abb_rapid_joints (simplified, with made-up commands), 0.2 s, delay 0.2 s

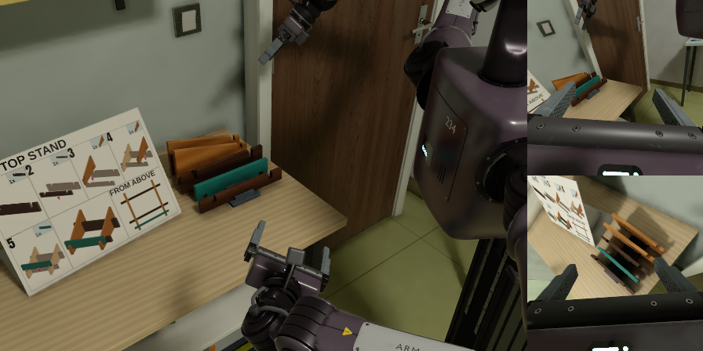R joints 49 134 -49 120 -36 27 -50, 404 -502 360, 66 10 -74, -21 -92 -32, 110. L joints 76 71 -92 107 -24 65 -145, 409 106 280, -26 -96 -12, -90 29 -32, 110. Torso joints 739. Base. Camera 511 752 904, -6 -80 -59, -100 8 0
T_ROB_R: MoveAbsJ [49.5,134.0,-48.5,120.1,-36.0,27.3,-49.7], v10, fine, tool0;
T_ROB_R: g_MoveTo 110.0;
T_ROB_L: MoveAbsJ [76.4,70.7,-91.5,107.1,-23.5,64.9,-145.0], v10, fine, tool0;
T_ROB_L: g_MoveTo 110.0;
Set_torso [739.4];
Set_base [0.0,0.0,0.0];

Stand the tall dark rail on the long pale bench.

T_ROB_R: MoveAbsJ [49.4,134.0,-48.2,120.3,-36.1,27.1,-49.5], v30, fine, tool0;
T_ROB_L: MoveAbsJ [76.4,70.7,-91.6,106.9,-23.6,65.2,-145.2], v60, fine, tool0;
Set_base [-24.0,-39.3,3.6];
